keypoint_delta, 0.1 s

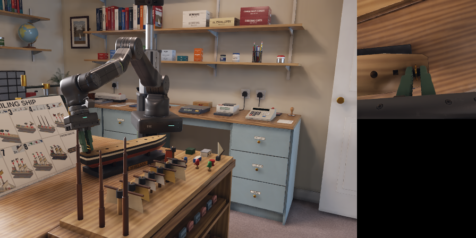R -313 297 1012, 24 95 -21, -65 0 -76, 12. Base. Camera 403, 0 18 98, 100 -3 0

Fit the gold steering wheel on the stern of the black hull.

R500500500510500510492500489 B500500500
